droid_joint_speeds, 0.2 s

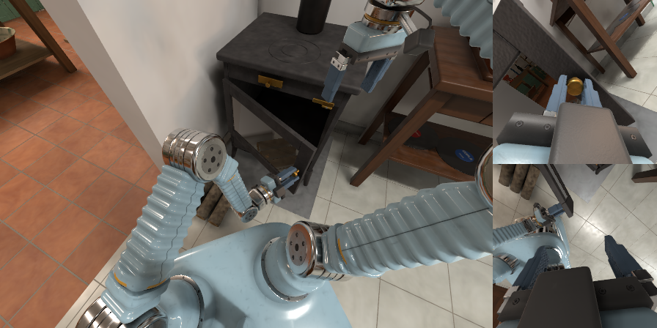R joints 21 -14 14 90 -17 101 -10, 317 -362 815, 0 0 -100, 0 -100 0, 94. L joints -46 73 2 120 -25 -84 -68, 330 -311 465, 28 -96 4, -54 -19 -82, 27. Torso joints 175. Camera 40 -26 1067, 53 -19 -83, -33 -94 0

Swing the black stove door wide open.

[0.00, 0.00, 0.00, 0.00, 0.00, 0.00, 0.00, 0.00, 0.25, -0.21, -0.41, 0.55, -0.92, -0.31, 0.06, 1.00, 0.000]
